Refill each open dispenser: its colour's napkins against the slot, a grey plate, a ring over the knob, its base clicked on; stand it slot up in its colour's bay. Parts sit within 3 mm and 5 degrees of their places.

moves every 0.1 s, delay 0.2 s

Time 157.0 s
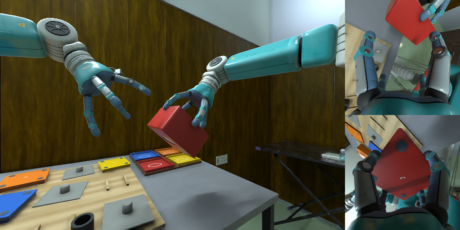C500 R508503341436571471539497408114t500437624i562500625m500564624r438500625e585471296 L473497326571570500568431524126t500572623i573500623m500427623r427500623e380473280 E500500

R506475482495509517500 L512479494504503483500
R506475482495509517500e538505485 L513480494505503483500
R506475482495509517500 L513480494505503482500
R506475482496509517500 L512480494505502482500
R506475482497508517500 L512480494505502483500e500517500
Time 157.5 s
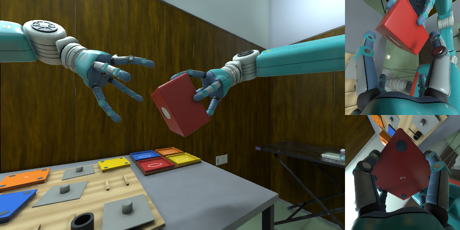C500 R510490333415547477524497403114t500437624i562500625m500564624r438500625e603473290 L479487324589546500546412515126t500572623i573500623m500427623r427500623e379480279 E500500

R506476481498508517500 L513480494505502483500
R505476482498509517500 L513480495506501483500
R504477483499509516500 L511482495505500484500
R504479484500507515500 L510485495504500486500
R503485488500505511500 L507489496503500490500
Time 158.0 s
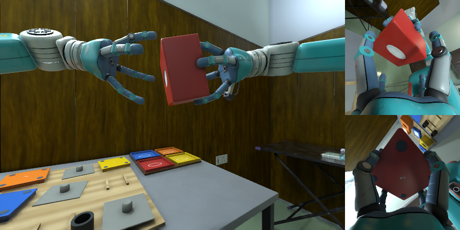C500 R513475323401513493507497400114t500437624i562500625m500564624r438500625e621480279 L487474321599512500512401503126t500572623i573500623m500427623r427500623e381493280 E500500

R502491494499503506500 L503494498
L501497499501500498500
hold
R500498499i443501491r557501491
Ri443501491r557501491
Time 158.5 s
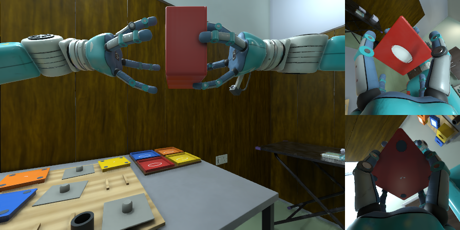C500 R514470320400500500500497400114t500437624i562500625m500564624r438500625e624483276 L490471321600500500500400499126t500572623i573500623m500427623r427500623e382497281 E500500

Ri443501491r557501491
Ri443501491r557501491
Ri443501491r557501491
Ri443501491r557501491
Ri443501491r557501491
Ri443501491r557501491 L501499498
Ri443501491r557501491 L504499498
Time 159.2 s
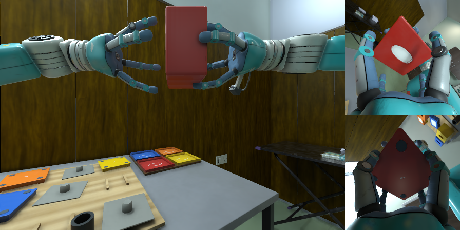C500 R514469320400500500500497400114t500437624i562500625m500564624r438500625e624483276 L490471321600499500499400499126t500572623i573500623m500427623r427500623e382497281 E500500

Ri443501491r557501491 L510499498499500500500
Ri443501491r557501491 L515499498
Ri443501491r557501491 L516499499
Ri443501491r557501491 L514499499
Ri443501491r557501491 L509499498
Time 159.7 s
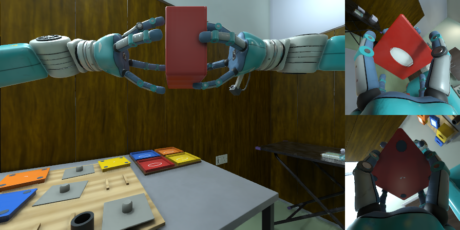C500 R514469320400500500500497400114t500437624i562500625m500564624r438500625e624483276 L495471320600499500499400500126t500572623i573500623m500427623r427500623e385497283 E500500

Ri443501491r557501491 L505499499
Ri443502491r557501491
Ri443502491r557502491
Ri443502491m499436488r557502491 Lt500496500i495500500m500504500r505500500
Ri443502491m499436488r557502491 Lt500487500i488500500m500512500r512500500
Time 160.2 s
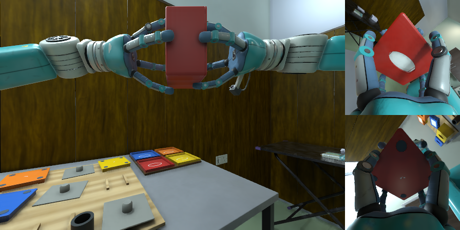C500 R514470320400500500500497400114t500437624i562500625m500564624r438500625e624483276 L498471320600499500499400500126t500572623i573500623m500427623r427500623e387496285 E500500

Ri443502491m499436488r557502491 Li488500500m500512500
Ri443502491m499436488r557502491 Lt500493500i495500500m500505500r505500500
Ri443502491m499436488r557502491 Lt500493503i485500504m500513504r515500504
Ri443502491m499436488r557502491 Lt500477504i460500502m500537502r540500503
Ri443502491m499436488r557502491 Lt500461500i439500492m500559492r561500493
Ri443502491m499436488r557502491 Lt500460498i439500490m500558490r562500491
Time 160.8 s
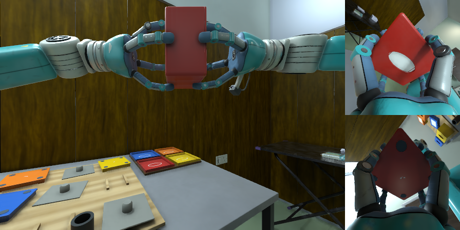C500 R514470320400500500500497400114t500437624i562500625m500564624r438500625e624483276 L498471320600499500499400500114t500564623i565500623m500437623r434500623e387496285 E500500

Ri443502491m499436488r557502491
Ri443502491m499436488r557502491
Ri443502491m499436488r557502491
Rt500540498i443502491m499436488r557502491
Ri443502491m499436488r557502491
Rt500530501i456501497m499450496r544501497
Rt500510502i485501502m500483503r515501502
Rt500499500i501500500m500501500r499500500
Rt500498500i502500500m500502500r498500500
Rt500497500i503500501m500503501r497500501
Rt500497500i503500501m500503501r496500501
Rt500493499i504500500m500504500r494500500
Rt500495499i505500499m500503499r495500499
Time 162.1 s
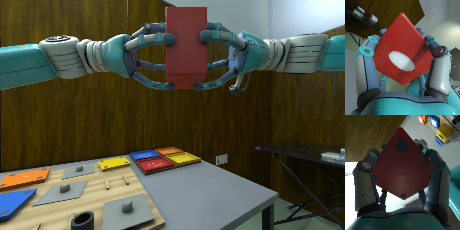C500 R514469320400500500500497400121t500433624i566500624m500568624r435500625e624483276 L498471320600499500499400500110t500562625i563500624m500439625r436500624e387496285 E500500

Rr496500498
hold
Ri501500499m500501500r498500499
R503499499m500501500
R506499499
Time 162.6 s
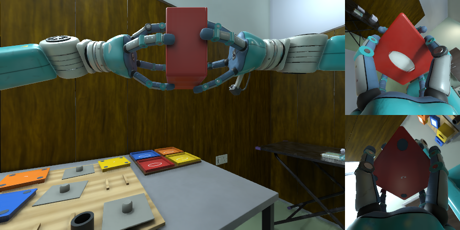C500 R514469320400500500500497400126t500427623i573500624m500571623r429500624e624483276 L498471320600500500500400500110t500562625i563500624m500439625r436500624e387496285 E500500

R512499498
R516499498
R513499499
R508498499 Li439501489r561501490
R504498499
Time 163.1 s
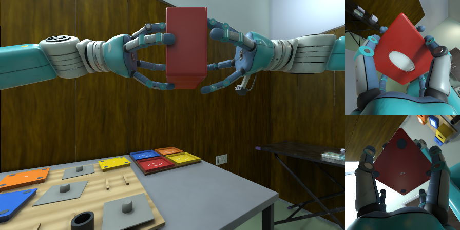C500 R519470320400500500500497400126t500427623i573500623m500573623r427500623e627483273 L498471320600500500500400500110t500562625i563500624m500439625r436500624e387496285 E500500

hold
Li439501489r561501490
Li439501489r561501490
Li439501489r561501490
Li439501489r561501490 B500500495
Li439501489r561501490 B500500486
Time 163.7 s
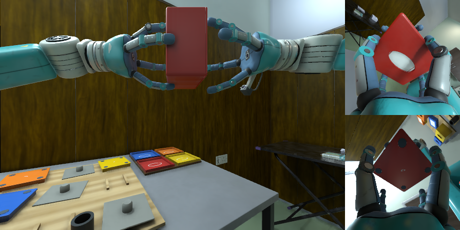C500 R521469320400500500500497400126t500427623i573500623m500573623r427500623e628483272 L498471320600500500500400500110t500562625i563500624m500439625r436500624e387496285 E500500

Li439501489r561501490 B499500474
Li439501489r561502490 B499499464
L501497498i439502489r562502490 B499498456
R501499500 L501498500i439502489r562502490 B498496448
R501500500 Li439502489r562502490 B498495441
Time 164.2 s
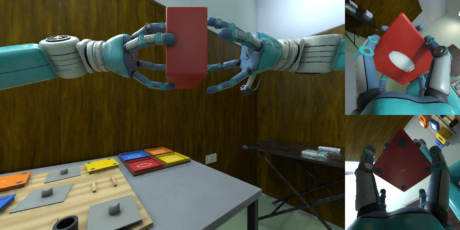C500 R521469320400500500500497400126t500427623i573500623m500573623r427500623e627484275 L498471320600500500500400500110t500562625i563500624m500439625r436500624e386496283 E500500

Li439502489r562502490 B498493434
L501499500i439502489r562502490 B498490429
R500499500 Li439502489r562502490 B498488424
L501498499i439502489r562502490 B499486422
R501499500 Li439502489r562502490 B499483423
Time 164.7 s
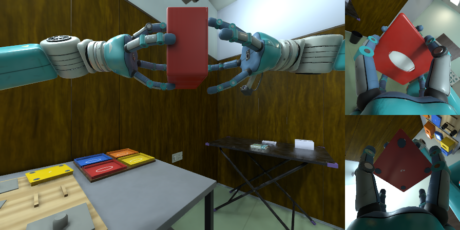C500 R521470320400500500500497400126t500427623i573500623m500573623r427500623e626484276 L499471320600500500500400500110t500562625i563500624m500439625r436500624e386496282 E500500

Li439502489r562502490 B498480426
Li439502489r562502490 B498477429
Li439502489r562502490 B498474431
Li439502489r562502490 B498471436
Li439502489r562502490 B498469443
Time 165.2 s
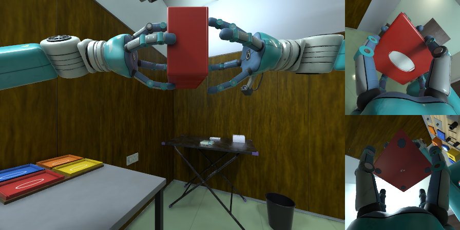C500 R522469320400500500500497400126t500427623i573500623m500573623r427500623e627484276 L499471320600500500500400500110t500562625i563500624m500439625r436500624e386496282 E500500

Li439502489r562502490 B497466451
Li439502489r562502490 B497464459
Li439502489r562502490 B497462461
Li439502489r562502490 B497460472
Li439502489r562502490 B496458486
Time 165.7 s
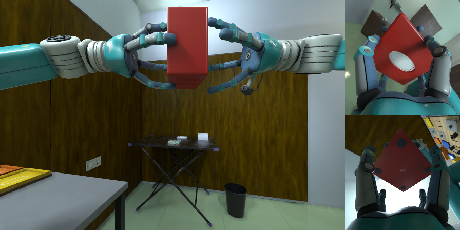C500 R522469320400500500500497400126t500427623i573500623m500573623r427500623e628484272 L499471320600500500500400500110t500562625i563500624m500439625r436500624e388496285 E500500

Li439502489r562502490 B496457492
R499497496501500500500 Li439502489r562502490
Li439502489r562502490
L499499500i439502489r562502490
Li439502489r562502490
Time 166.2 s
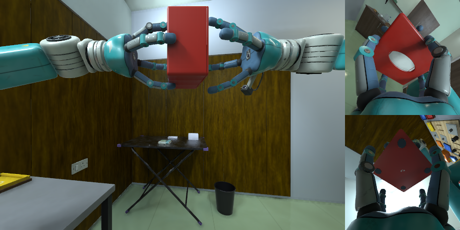C500 R522470320400499500500497400126t500427623i573500623m500573623r427500623e628484272 L499471320600500500500400500110t500562625i563500624m500439625r436500624e387496285 E500500

Li439502489r562503490
Li439502489r562503490
Li439503489r562503490
Li439503489r562503490
L500498499i439503489m500557490r562503490
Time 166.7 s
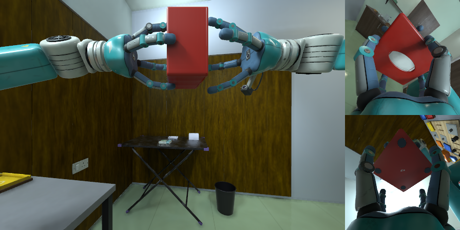C500 R522469320400500500500497400126t500427623i573500623m500573623r427500623e628484272 L499471320600500500500400500110t500562625i563500624m500439625r436500624e388496285 E500500

Li439503489r562503490 B500500500
L498499499500500501500i439503489r562503490
L494501501500500502500i439503489r562503490
R504498496500501500500 L493501498500501506500i439503489r562503490
L485502495501501511500i439503489r562503490
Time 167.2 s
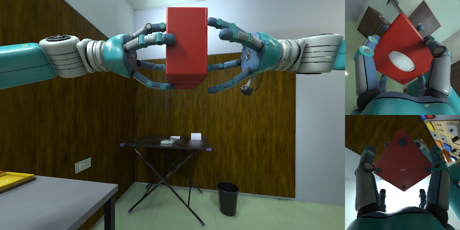C500 R522470320400500500500497400126t500427623i573500623m500573623r427500623e628483272 L498472320600501500501400501110t500562625i563500624m500439625r436500625e387495283 E500500

R500499499500500500500 L473507499500501515500i439503489r562503490
R498500502 L467509501500501517500i439503489r562503490
R499499500 L466509499500501518500i439503489r562503490
L467508496501501519500i439503489r562503490
R499498498 L467508497501500519500i439503489r562503490
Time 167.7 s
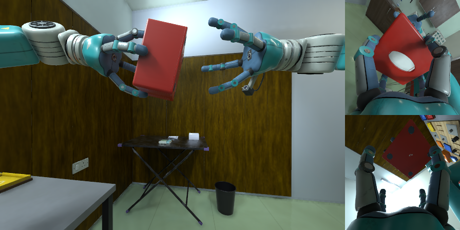C500 R522470320400500500500497400126t500427623i573500623m500573623r427500623e629484271 L485476320597526498526403500110t500562625i563500624m500439625r436500625e380486280 E500500

R499498500500499500500 L467509500501500519500i439503489r562503490
L468509500500501518500i439503489r562503490
L468509498500501518500i439503489r562503490
L468509498501501519500i439503489r562503490
L468509498501501519500i438503489r562503490
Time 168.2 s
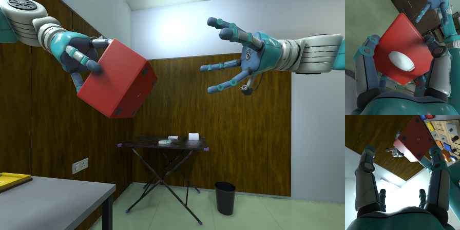C500 R522469320400500500500497400126t500427623i573500623m500573623r427500623e628484272 L467483320581558497558419499110t500562625i563500624m500439625r436500625e374475274 E500500

L469509498501501518500i438503489r562503490
L469509499501501518500i438503489r562503490
L468509499501501519500i439503489r562503490
L468509498501501519500i439503489r562503490e499488495
L469509498501501519500i438503489r562503490e499489495
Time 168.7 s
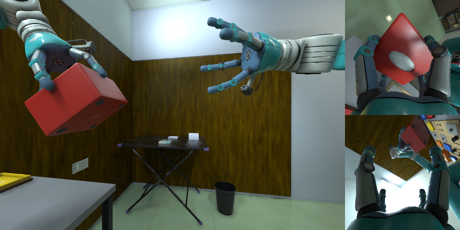C500 R522469320400500500500497400126t500427623i573500623m500573623r427500623e628484272 L446490320552585497585448496110t500562625i563500624m500439625r436500624e373467270 E500500

L469509498502502519500i438503489r562504490e499492496
L469510499502501518500i438503489r562504490e499493496
L468510499501501518500i438504489r562504490e498494495
L469510498501501519500i438504489r562504490e499496497
L469510498502501519500i438504489r562504490e498499497
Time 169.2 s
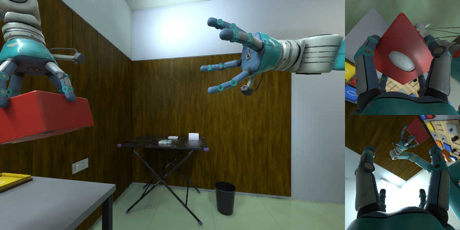C500 R522470320400500500500497400126t500427623i573500623m500573623r427500623e628484272 L430497320522597498597478493110t500562625i563500624m500439625r436500624e372463268 E500500

L469510498502501518500i438504489r562504490e497500496
L468510498502501518500i438504489r562504490
L468510498503501515500i438504489r562504490
L468510498502501511500i438504489r562504490
L468510498501501507500i438504489r562504490
